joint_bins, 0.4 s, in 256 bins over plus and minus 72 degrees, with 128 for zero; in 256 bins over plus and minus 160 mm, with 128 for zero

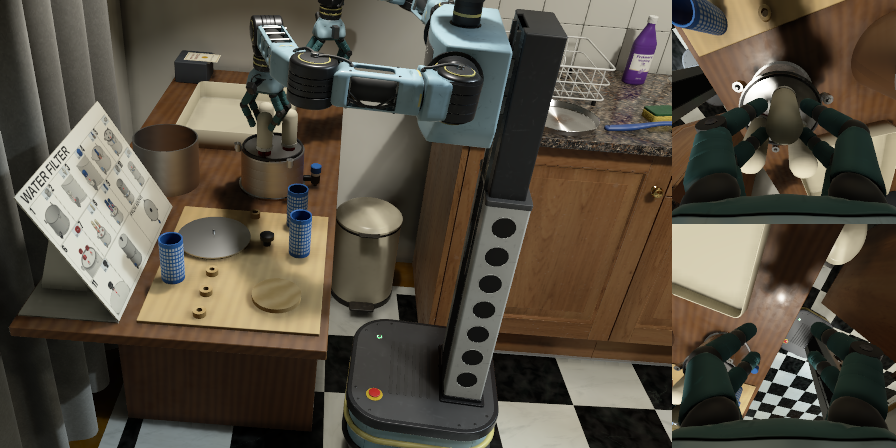R joints 88 78 -76 125 -83 99 19, 379 -297 1041, 0 1 -100, -87 -49 -1, 55, tips 18 -36 131, 19 36 131, -19 36 131, -19 -36 131. L joints 93 15 -91 82 -87 90 55, 488 6 997, 0 -1 -100, 97 -22 0, 32, tips 19 24 130, 19 -25 131, -19 -25 131, -19 24 131. Torso joints 715. Base. Camera 193 1479 1681, 6 -84 -54, -99 -12 7

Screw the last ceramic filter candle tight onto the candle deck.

128 128 128 128 128 128 128 127 128 128 128 128 128 128 128 128 128 128 128 128 128 128 128 128 129 127 204 57 128 125 128 128 131 128 128 131 128 128 125 128 128 128 128 128
